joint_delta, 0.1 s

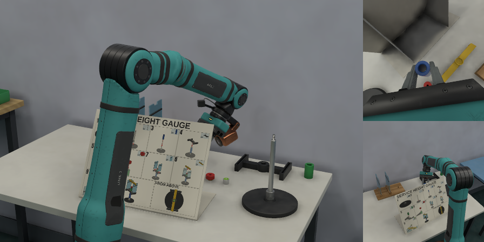R joints 16 10 105 13 103 18, 588 -103 130, -52 38 -77, 58 81 1, 31. Camera -1015 -723 840, 87 37 -34, 39 -92 0

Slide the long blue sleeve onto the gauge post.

R482509471412539383469
